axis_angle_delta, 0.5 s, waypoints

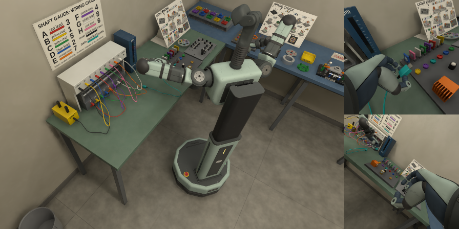R 393 -298 1102, 5 42 -91, 67 66 34, 14, tips 14 21 90, 14 58 91, 6 37 62, -8 34 55. L 475 238 987, 31 -49 -81, -85 -53 0, 7, tips 15 -25 90, 15 -50 92, 6 -38 53, -8 -36 47. Base. Camera -758 701 2106, 57 -25 -79, -31 -95 8

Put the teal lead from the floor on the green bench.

right position: 0.1 0.0 0.0; thumb: 0.0 0.0 0.0; index: 0.0 0.1 0.1; middle: 0.0 0.0 0.0; ring: 0.0 0.0 0.0
left position: 1.9 2.2 -3.2; rotation: 0.24 0.20 0.95 16.2; gripper: 0.0; thumb: 0.1 -0.8 -0.3; index: 0.2 0.9 -0.5; middle: 0.0 0.0 0.0; ring: 0.0 0.0 0.0
base: 0.0 0.0 0.0
